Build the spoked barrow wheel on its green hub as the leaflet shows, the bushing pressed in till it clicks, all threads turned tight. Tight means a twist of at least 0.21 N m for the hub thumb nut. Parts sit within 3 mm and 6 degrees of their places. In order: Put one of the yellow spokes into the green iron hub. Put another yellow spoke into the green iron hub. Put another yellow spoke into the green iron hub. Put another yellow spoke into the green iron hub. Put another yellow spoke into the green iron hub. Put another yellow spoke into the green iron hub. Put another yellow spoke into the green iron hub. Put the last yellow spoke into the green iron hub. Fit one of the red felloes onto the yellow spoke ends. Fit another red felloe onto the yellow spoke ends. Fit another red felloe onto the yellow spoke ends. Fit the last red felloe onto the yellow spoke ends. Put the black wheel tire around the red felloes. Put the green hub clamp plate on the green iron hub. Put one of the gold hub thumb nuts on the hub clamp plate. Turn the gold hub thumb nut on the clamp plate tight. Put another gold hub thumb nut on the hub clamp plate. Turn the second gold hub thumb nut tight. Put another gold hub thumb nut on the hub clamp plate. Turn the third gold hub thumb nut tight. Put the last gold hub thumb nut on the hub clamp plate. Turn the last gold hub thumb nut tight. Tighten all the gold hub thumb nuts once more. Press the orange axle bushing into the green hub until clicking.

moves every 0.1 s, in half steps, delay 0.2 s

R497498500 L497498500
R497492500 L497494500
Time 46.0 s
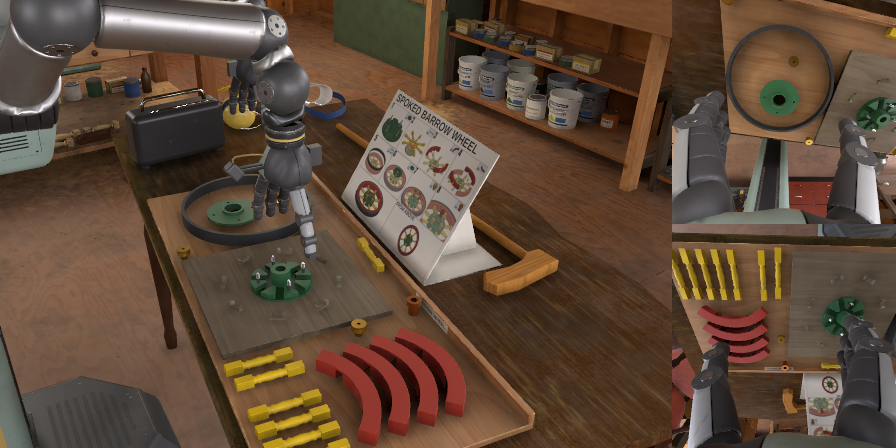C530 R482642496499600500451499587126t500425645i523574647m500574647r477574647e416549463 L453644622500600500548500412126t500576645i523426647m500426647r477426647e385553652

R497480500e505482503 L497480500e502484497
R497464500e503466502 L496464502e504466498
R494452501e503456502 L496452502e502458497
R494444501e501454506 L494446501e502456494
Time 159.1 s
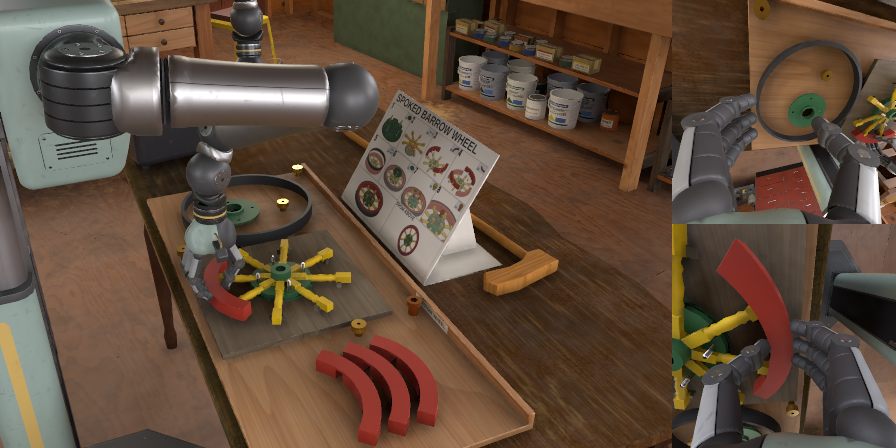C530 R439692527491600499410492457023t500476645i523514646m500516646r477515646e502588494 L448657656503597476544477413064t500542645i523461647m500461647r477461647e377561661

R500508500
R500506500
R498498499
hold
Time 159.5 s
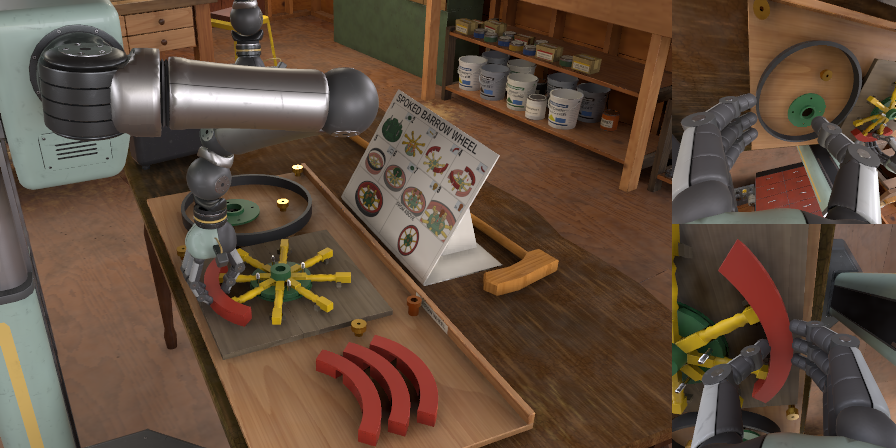C530 R439694527491600500410492456023t500476645i523515646m500516646r477514646e502589493 L448657656503597476544477413064t500542645i523461647m500461647r477461647e377561661

hold
hold
hold
hold
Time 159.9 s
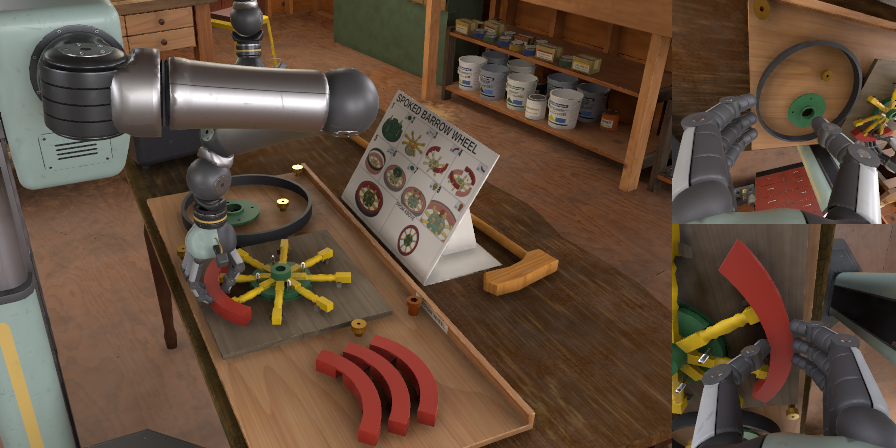C530 R439694527491600500410492457023t500476645i523514646m500516646r477514646e502589493 L448657656503597476544477413064t500542645i523461647m500461647r477461647e377561661

Rt500521492i500486494m500491496r500487495
R498498499t500509498i500494498m500496499r500495498
R498496499t500499500i500501500m500501500r500500501
R498492499r500501500
R498486499i500501500m500501500
R498482499t500500499m500501500r500501500
R498476499t500498500i500502500m500502500r500502500
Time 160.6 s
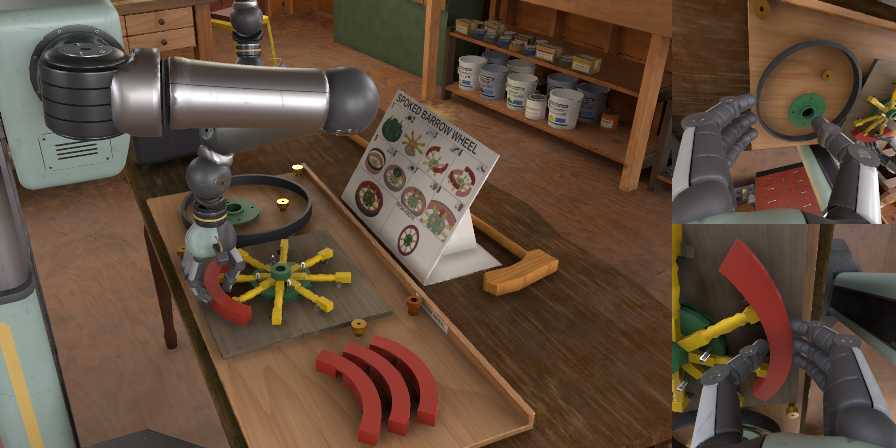C530 R439692527491600500410492457027t500473645i523516647m500518646r477516647e502588493 L448657656503597476544477413064t500542645i523461647m500461647r477461647e377561661

R501472496t500495500i500508500m500508500r500508500
R510474485t500496500i500510500r500510500
R524480473t500498500
R546484452500500497500t500501500m500503500
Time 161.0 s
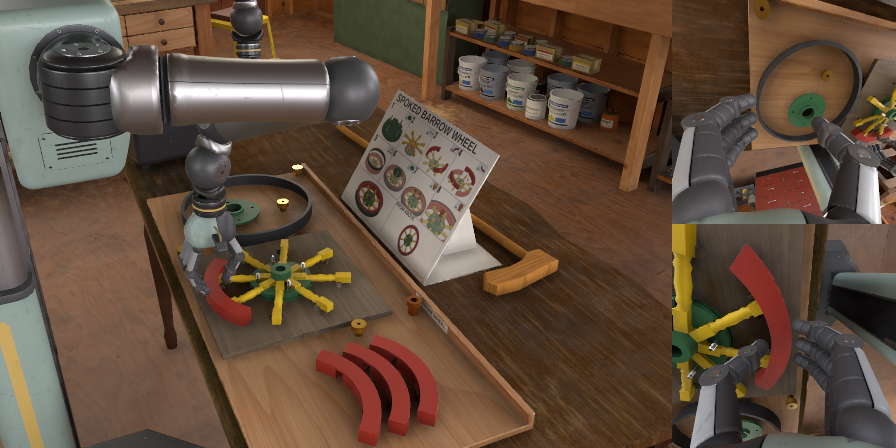C530 R440687526491600500410492456035t500471645i523522647m500523646r477522647e503584492 L448657656503597476544477413064t500542645i523461647m500461647r477461647e377561661

R566486431
R579490419500502497500
R588496410500502497500e501468346
R590498412e483478341
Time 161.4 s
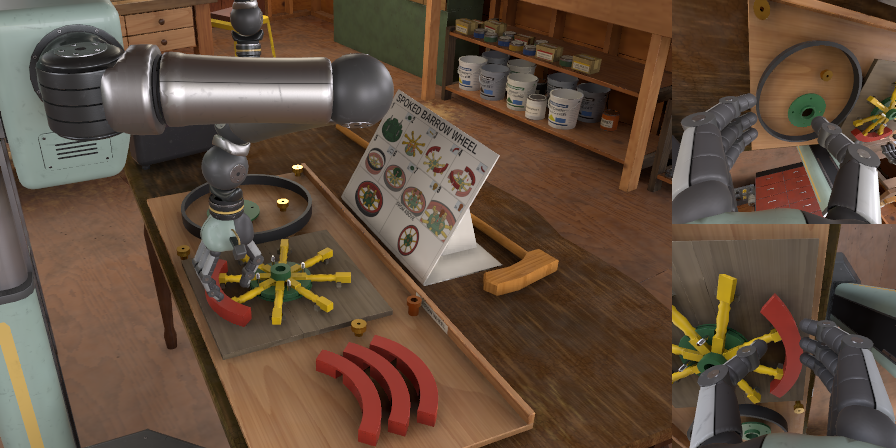C530 R454684513493600500410494457037t500471645i523526647m500526647r477526647e507578469 L448657656503597476544477413064t500542645i523461647m500461647r477461647e377561661

R592498411500500497500e464498332
R594498409498502496500e451504348
R594498409e441508365
R592500411500502497500
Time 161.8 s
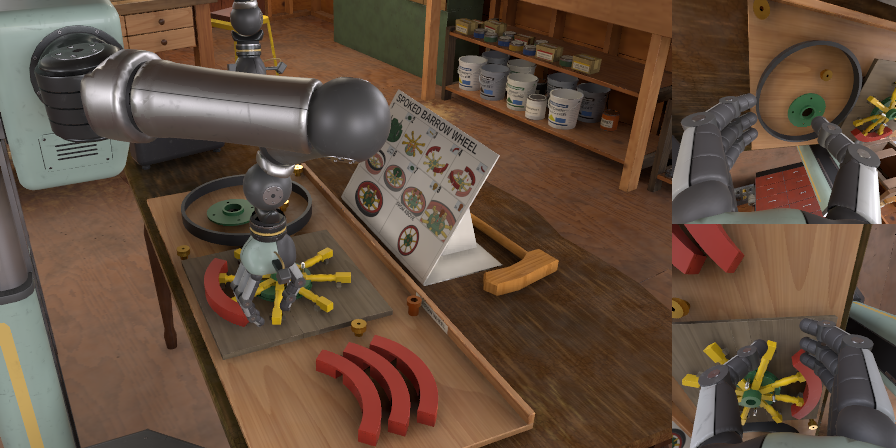C530 R475684494495600500409496458037t500471645i523526647m500526647r477526647e500576434 L448657656503597476544477413064t500542645i523461647m500461647r477461647e377561661

R592498411
R591498413499500494500
R589500413
R580506422498500496500
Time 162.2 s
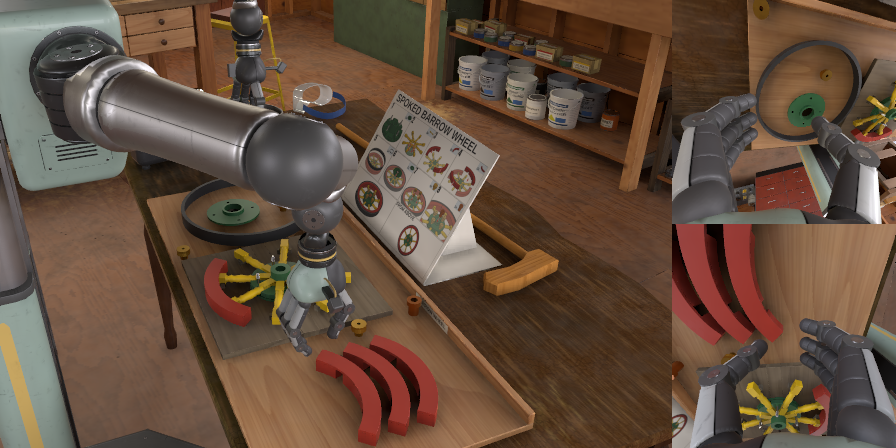C530 R497684474498600500409498459037t500471645i523526647m500526647r477526647e486576411 L448657656503597476544477413064t500542645i523461647m500461647r477461647e377561661

R572514433500502497500
R550520454
R529520474500500497500
R511514488
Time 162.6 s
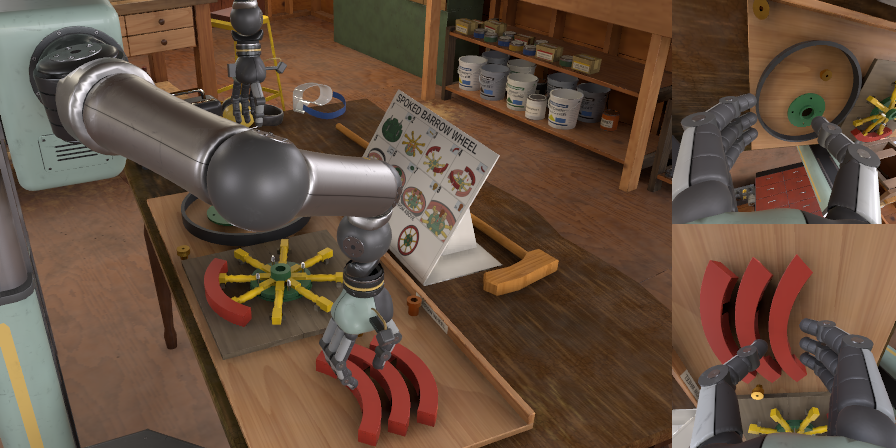C530 R512687460499600500409499459037t500471645i523526647m500526647r477526647e481577405 L449657656503597476544477413064t500542645i523461647m500461647r477461647e377561661

R500506497
hold
hold
hold
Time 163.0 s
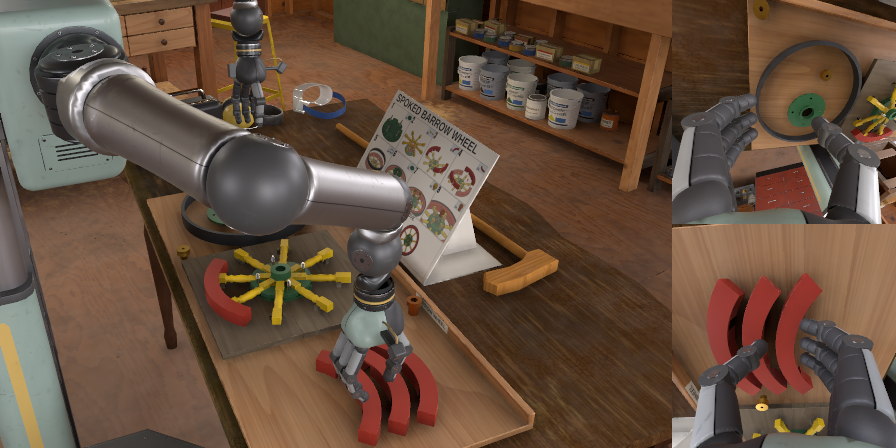C530 R514689458500600500409500459037t500471645i523526647m500526647r477526647e481578405 L448657656503597476544477413064t500542645i523461647m500461647r477461647e377561661

R489508519500502500500
R479518537
R479524537500502500500
R485526521501502498500
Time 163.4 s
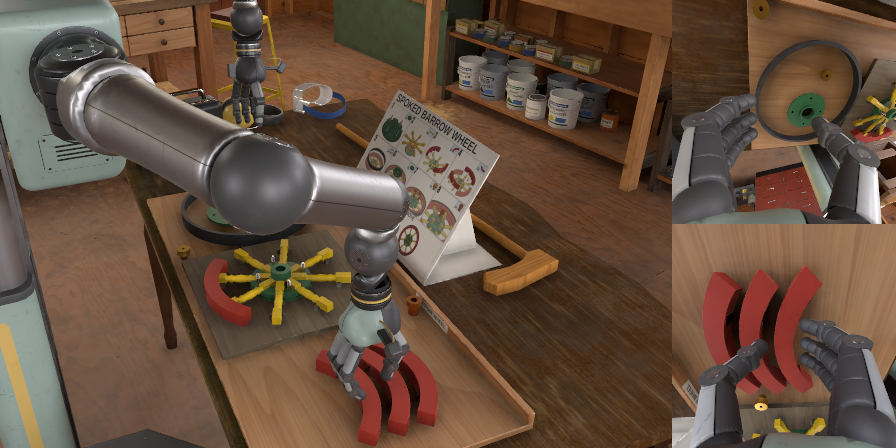C530 R511691462500600500408500460037t500471645i523526647m500526647r477526647e483579408 L448657656503597476544477413064t500542645i523461647m500461647r477461647e377561661

R491526509
R496524502
R498516499
hold
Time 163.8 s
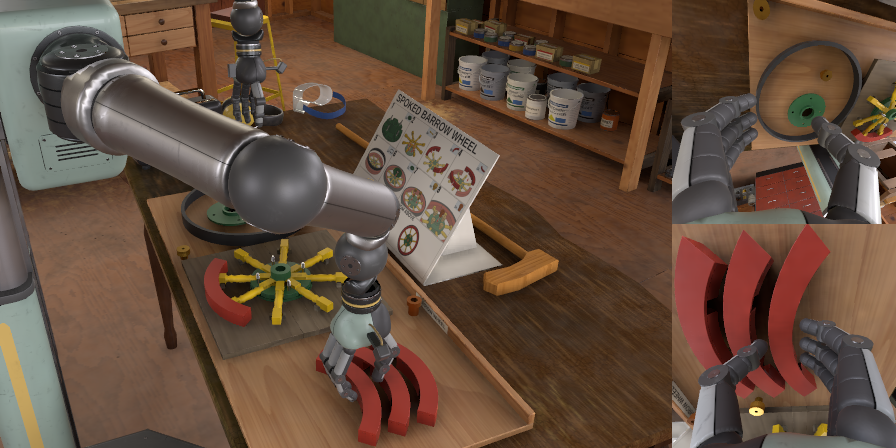C530 R509697466500600500408500461037t500471645i523526647m500526647r477526647e486581411 L448657656503597476544477413064t500542645i523461647m500461647r477461647e377561661

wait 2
Rt500503500i500496500m500497500r500496500
Rt500505500i500495500m500495500r500495500
Ri500495500r500495500
Rt500505500i500495500m500495500r500495500
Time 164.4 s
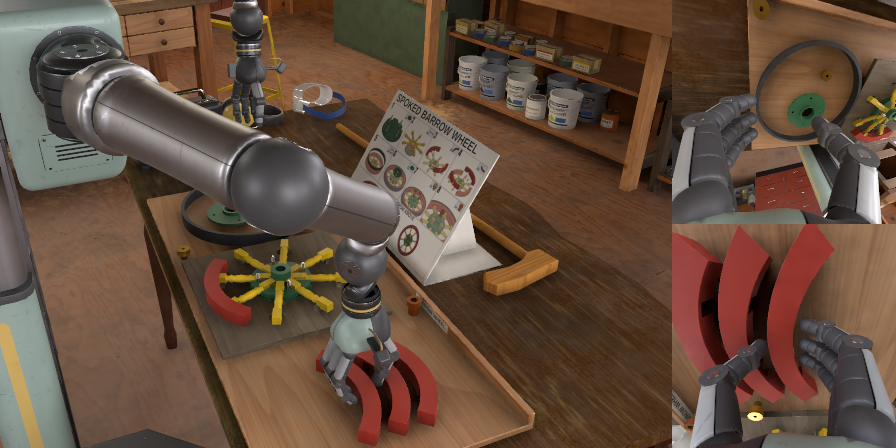C530 R510698466500600500408500461035t500473645i523525647m500525647r477525647e486581411 L448657656503597476544477413064t500542645i523461647m500461647r477461647e377561661

Rt500499500i500495500m500495500r500498500
Ri500499500m500495500r500500499
Rm500495500
Ri500501500m500495500
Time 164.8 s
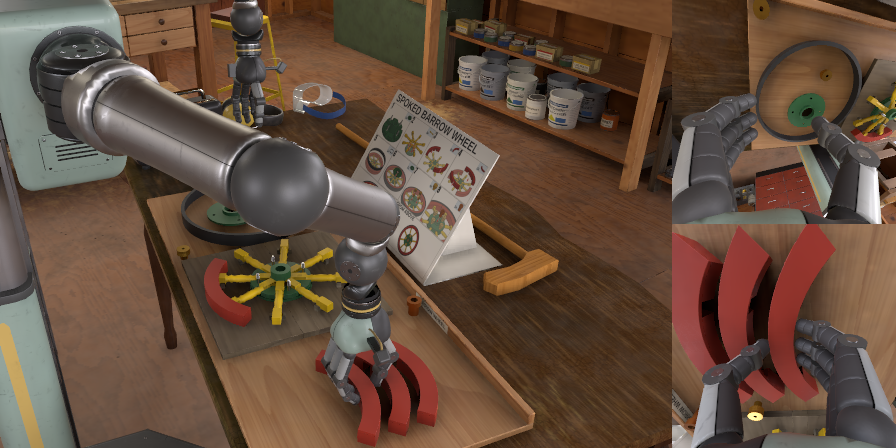C530 R510698466500600500408500461027t500474645i523521647m500519647r477522647e486581411 L448657656503597476544477413064t500542645i523461647m500461647r477461647e377561661

Rt500501500i500499500m500499500
Rt500511497i500494498m500496498r500496499
Rt500521492i500488496m500491496r500490497
Rt500527489i500485495m500487495r500487497
R498490499r500488496
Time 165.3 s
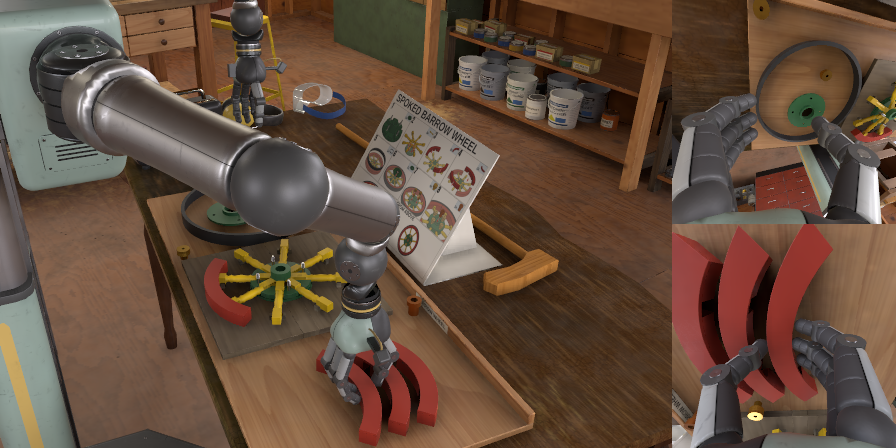C530 R510698466500600500408500461024t500475645i523520647m500517647r477521646e486581411 L448657656503597476544477413064t500542645i523461647m500461647r477461647e377561661

R498476499m500486495r500488497
R498456503r500487496
R498432513i500485495
R496426534
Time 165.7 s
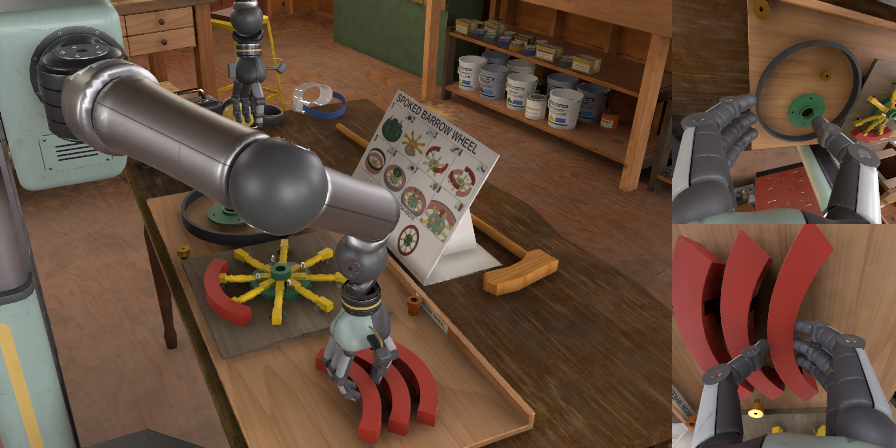C530 R510694466500600500408500461022t500476644i523520646m500516646r477520646e485580409 L449657656503597476544477413064t500542645i523461647m500461647r477461647e377561661

R494434560
R492454587
R491480606
R490494618e567496606
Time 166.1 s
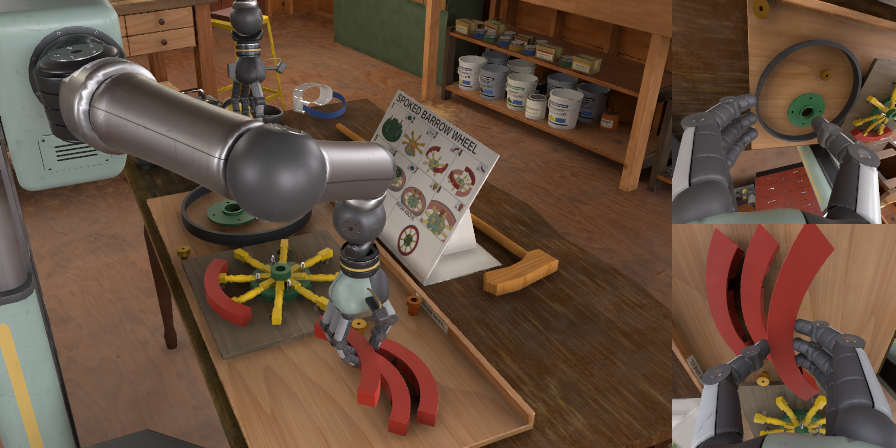C530 R509680476500600500408501461022t500476644i523520646m500516646r477520646e489576415 L448657656503597476544477413064t500542645i523461647m500461647r477461647e377561661

R490498618500502500500e561494612
R489498620e552498617
R488498617
R489498620
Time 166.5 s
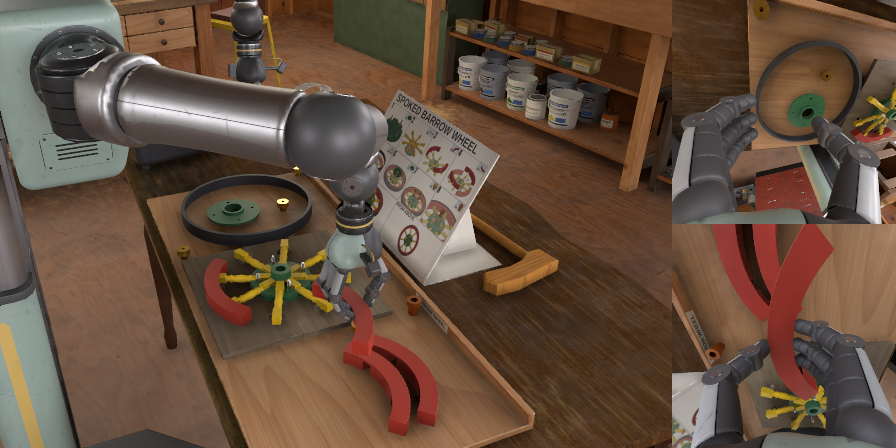C530 R507679501500600500408500461022t500476644i523520646m500516646r477520646e502575439 L449657656503597476544477413064t500542645i523461647m500461647r477461647e377561661

R490498621501500498500
R490498621
R490498618e506502622
R490506611
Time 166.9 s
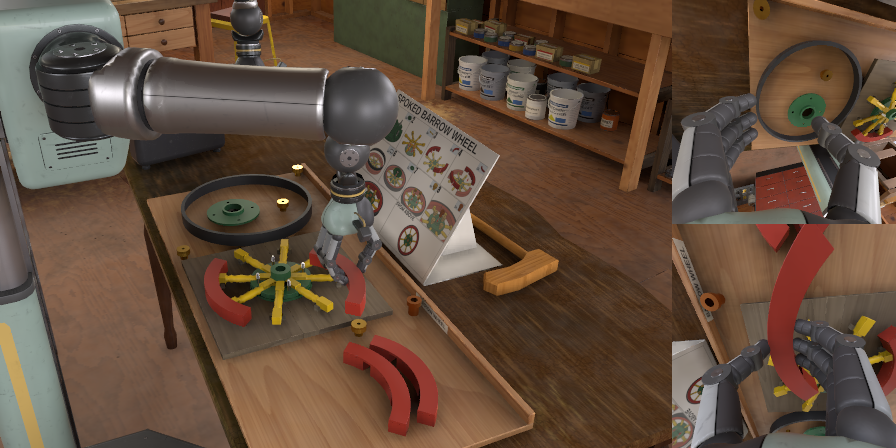C530 R504679528500600500408500462022t500476644i523519646m500516646r477520646e507577465 L448657656503597476544477413064t500542645i523461647m500461647r477461647e377561661

R492516595
R493526569
R497530539
R498526516
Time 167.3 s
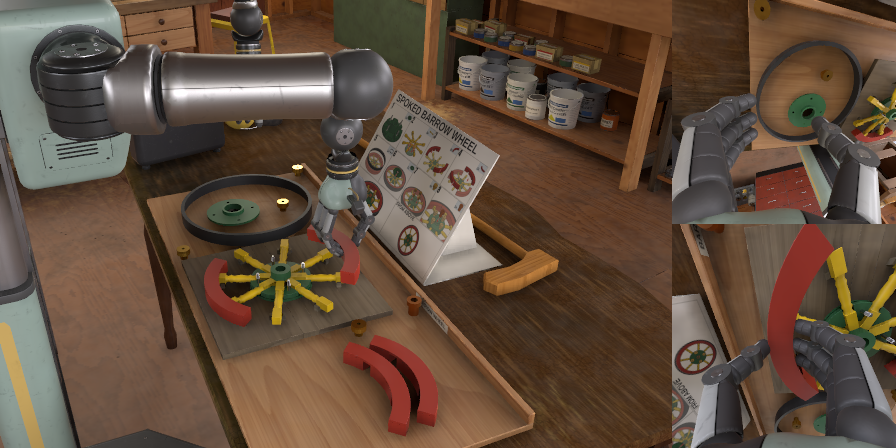C530 R502682551500600499408499462022t500476644i523519646m500516646r477520646e505580486 L448657656503597476544477413064t500542645i523461647m500461647r477461647e377561661

R499516504
R498508499
hold
R500500497
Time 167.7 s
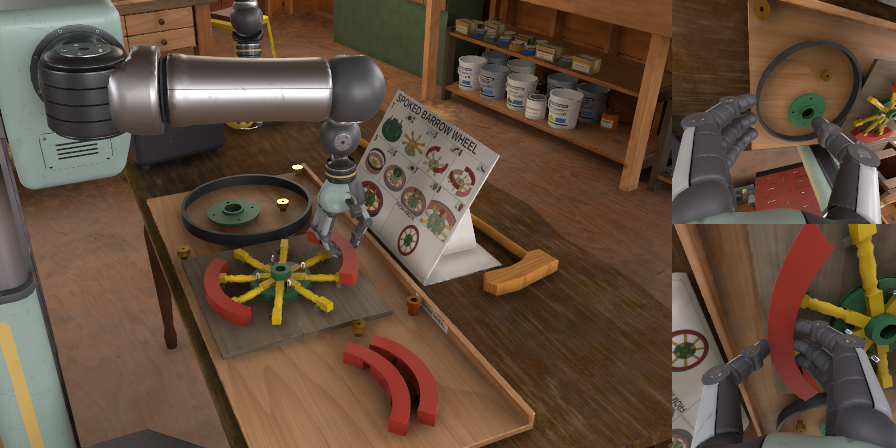C530 R502687555500600500408500462022t500476644i523519646m500516646r477520646e504583489 L448657656503597476544477413064t500542645i523461647m500461647r477461647e377561661

R500500497
hold
hold
hold
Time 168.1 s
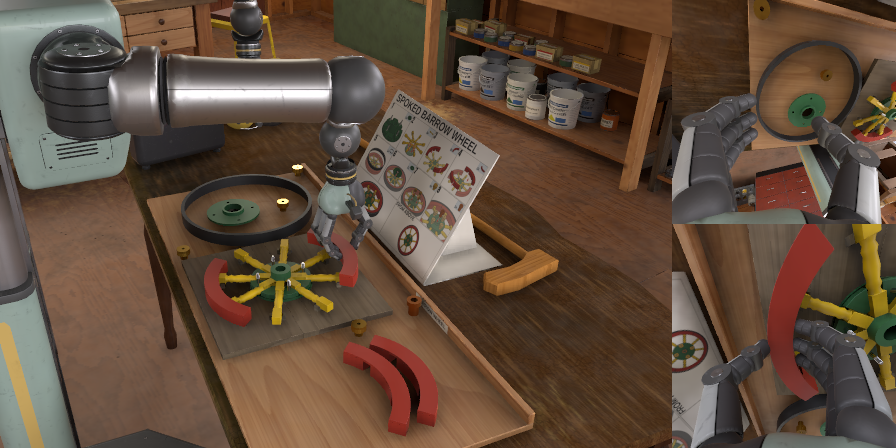C530 R502688555500600500408500462022t500476644i523519646m500516646r477520646e504583489 L448657656503597476544477413064t500542645i523461647m500461647r477461647e377561661

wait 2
R498500499
R499500502499500502500
R497504500
R498506499
R501504496
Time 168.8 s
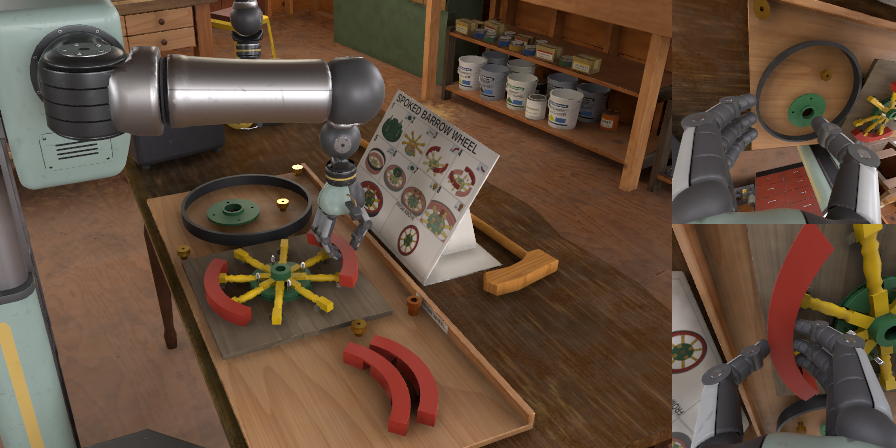C530 R502688556499600499408499461022t500476644i523519646m500516646r477520646e504584490 L448657656503597476544477413064t500542645i523461647m500461647r477461647e377561661

R499502494
R498500496t500524491i500486495r500486495
R497500500
hold
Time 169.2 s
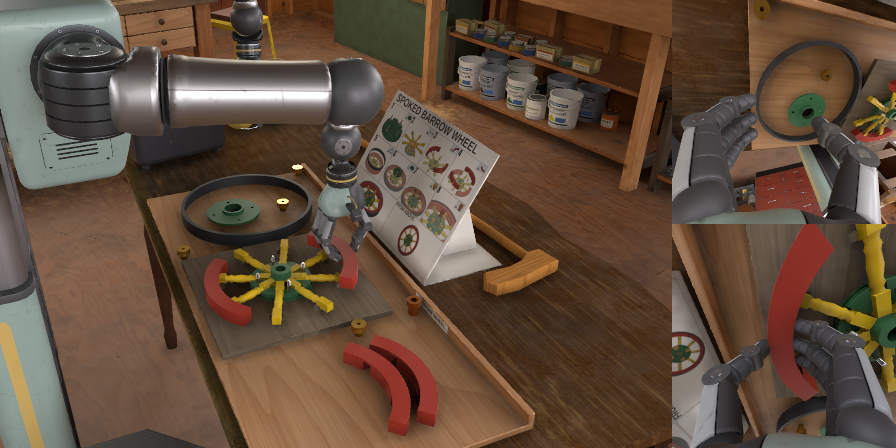C530 R501690555499600499408499462022t500476644i523520646m500516646r477520646e504584490 L448657656503597476544477413064t500542645i523461647m500461647r477461647e377561661

R498502496
R499504494
R498506496
R500506497
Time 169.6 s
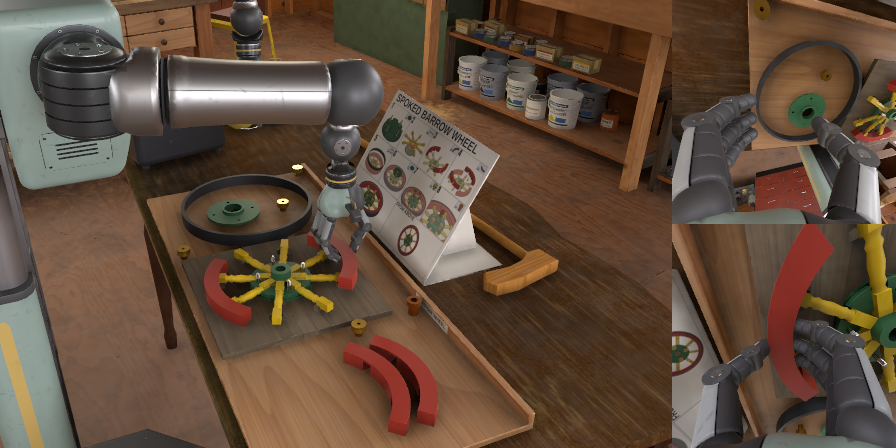C530 R501690555499600499408499462022t500476644i523519646m500516646r477520646e504585490 L448657656503597476544477413064t500542645i523461647m500461647r477461647e377561661

R498508499
R498508499
R497508498
R498508496
